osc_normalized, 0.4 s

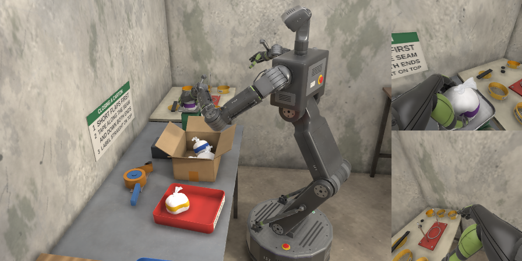R 496 -302 361, 68 31 -67, 51 -85 13, 96, tips 15 -14 122, 21 108 124, 4 108 124, -12 108 121, -28 106 101. L 624 166 215, 30 -50 -81, -93 -36 -12, 64, tips 14 -5 124, 21 -85 126, 4 -83 126, -13 -86 123, -28 -81 109. Base. Camera -667 1516 959, 61 -65 -45, -75 -66 -5

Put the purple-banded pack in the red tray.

[0.002, -0.002, -0.001, 0.000, 0.000, 0.000, -1.00, 0.000, 0.000, 0.000, 0.000, 0.000, 0.000, 0.000, 0.000, 0.000, 0.000, 0.000, 0.000, 0.000, 0.000, 0.000, 0.002, -0.001, -0.001, 0.000, 0.000, 0.000, -1.00, -0.001, 0.103, -0.021, 0.000, -0.099, -0.024, 0.000, -0.092, -0.014, -0.001, -0.072, -0.013, 0.005, -0.084, -0.035, 0.000, 0.000, 0.000]
